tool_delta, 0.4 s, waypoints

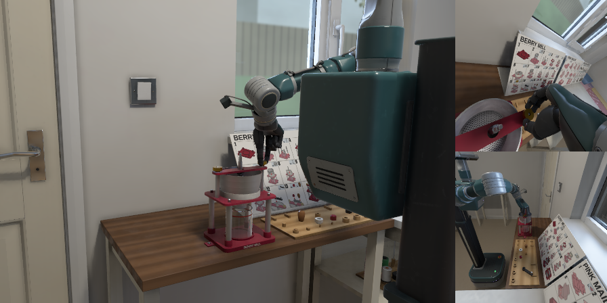R 103 219 1094, 0 100 2, 30 -2 95, 18, tips 14 30 124, 24 63 125, 6 63 125, -10 43 56, -22 42 51. Base. Camera 445, 0 18 98, 100 -2 0

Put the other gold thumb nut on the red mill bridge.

R500498501499498546486t503512497i500495498m500493498r500500500l500500500 B500501500
